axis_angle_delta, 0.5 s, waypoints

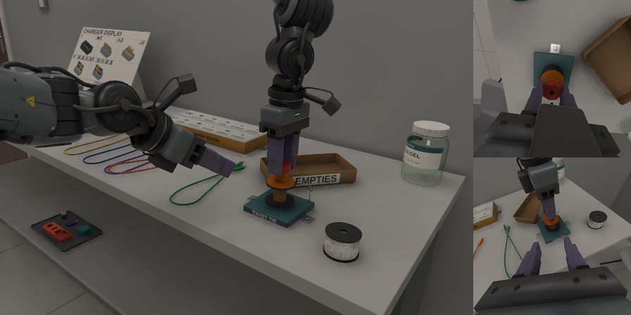R 304 -41 1088, 64 52 -56, 63 -78 0, 46. L 420 53 1049, 0 0 -100, 62 78 0, 35. Base. Camera 382 -642 1337, -7 93 -37, 100 8 2

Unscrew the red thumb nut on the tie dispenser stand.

right position: 0.0 0.0 0.0; rotation: 0.64 -0.33 0.69 0.2
left position: 0.0 0.0 0.1; rotation: 0.00 0.01 1.00 63.0; gripper: 0.0
base: 0.0 0.0 0.0
